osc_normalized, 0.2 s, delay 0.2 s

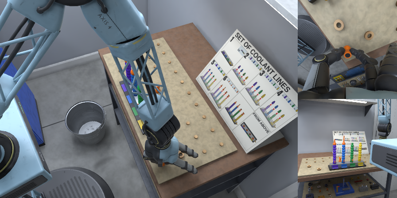R 518 -204 53, 5 -3 -100, 77 -64 6, 11, tips 0 -19 176, 30 120 161, 0 16 178, -30 119 161. Base. Camera 298 -450 957, 30 47 -83, 84 -54 0

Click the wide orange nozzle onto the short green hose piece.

[0.023, 0.120, 0.276, 0.000, 0.000, 0.000, 1.00, 0.000, 0.000, 0.000, 0.000, 0.001, 0.006, 0.000, 0.000, 0.000, 0.000, 0.000, 0.000, 0.000, 0.000, 0.000]
